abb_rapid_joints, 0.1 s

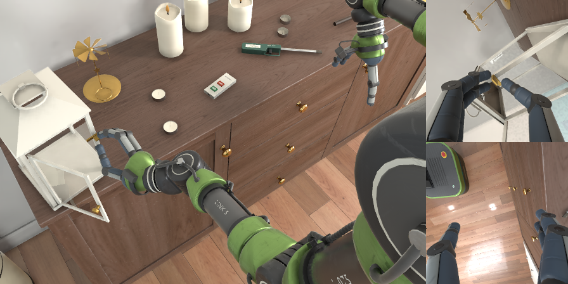R joints 0 39 37 0 -116 0, 600 -221 125, 0 0 -100, 100 0 0, 126, tips 0 -75 146, 12 74 147, -12 74 147. L joints 10 4 65 -70 -43 42, 621 428 154, 89 46 0, -30 59 -75, 17, tips 0 16 144, 12 -18 146, -12 -18 146. Torso joints 816. Camera 43 408 925, 52 -22 -82, -37 -93 1
T_ROB_R: MoveAbsJ [0.0,39.1,36.6,0.0,-115.7,0.0], vmax, fine, tool0;
T_ROB_R: g_MoveTo 126.1;
T_ROB_R: Set_thumb [0.0,-74.8,145.6];
T_ROB_R: Set_index [11.5,73.6,146.7];
T_ROB_R: Set_middle [-11.5,73.6,146.7];
T_ROB_L: MoveAbsJ [9.7,3.6,65.3,-70.4,-42.8,42.1], vmax, fine, tool0;
T_ROB_L: g_MoveTo 17.1;
T_ROB_L: Set_thumb [0.0,16.0,144.1];
T_ROB_L: Set_index [11.5,-18.2,145.6];
T_ROB_L: Set_middle [-11.5,-18.2,145.6];
Set_torso [815.8];

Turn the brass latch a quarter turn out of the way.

T_ROB_R: MoveAbsJ [0.0,39.0,36.8,0.0,-115.8,0.0], vmax, fine, tool0;
T_ROB_L: MoveAbsJ [9.7,5.7,62.3,-73.6,-44.0,42.2], vmax, fine, tool0;
T_ROB_L: g_MoveTo 21.5;
T_ROB_L: Set_thumb [0.0,20.5,145.7];
T_ROB_L: Set_index [11.5,-18.9,146.3];
T_ROB_L: Set_middle [-11.5,-18.9,146.3];
